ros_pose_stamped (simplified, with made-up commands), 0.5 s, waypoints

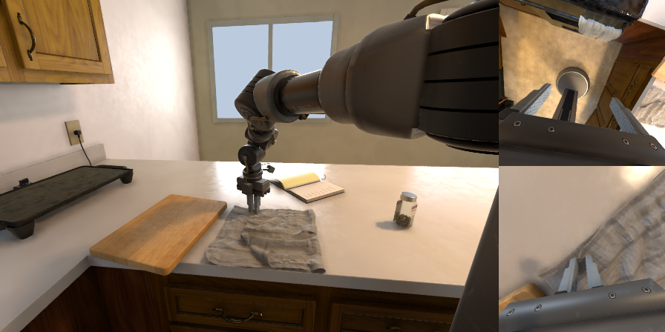R 304 -813 15, -2 -3 -100, -84 54 0, 16. L 455 -45 405, 0 0 -100, 0 -100 0, 110. Camera 249 -50 432, 9 -95 -31, -100 -8 -2
right_pose: {position: {x: 0.3045, y: -0.8133, z: 0.0151}, orientation: {x: 0.481, y: -0.877, z: 0.007, w: 0.015}}
right_gripper: {position: 0.0158}
left_pose: {position: {x: 0.4551, y: -0.0449, z: 0.4046}, orientation: {x: -1.000, y: 0.000, z: 0.000, w: 0.000}}
left_gripper: {position: 0.1100}

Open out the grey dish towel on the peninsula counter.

right_pose: {position: {x: 0.2937, y: -0.8070, z: 0.0377}, orientation: {x: 0.481, y: -0.877, z: 0.006, w: 0.015}}
right_gripper: {position: 0.0000}
left_pose: {position: {x: 0.4550, y: -0.0451, z: 0.4046}, orientation: {x: -1.000, y: 0.000, z: 0.000, w: 0.000}}
